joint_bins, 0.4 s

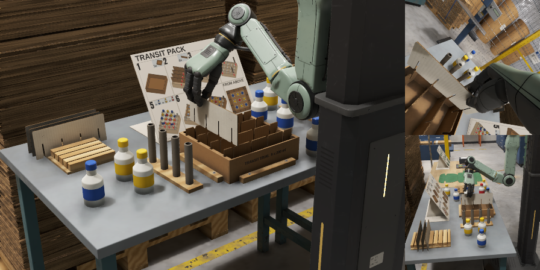R joints 1 -5 128 44 -109 -78, 405 136 190, 19 8 -98, -8 99 6, 0, tips 20 48 148, 30 65 150, 8 65 150, -13 52 67. Torso joints 753. Base. Camera -997 991 780, 78 -48 -39, -53 -85 -2

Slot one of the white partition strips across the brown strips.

128 128 124 128 129 122 0 128 128 128 128 128 128 128 128 128 128 128 128 128 128 128 128
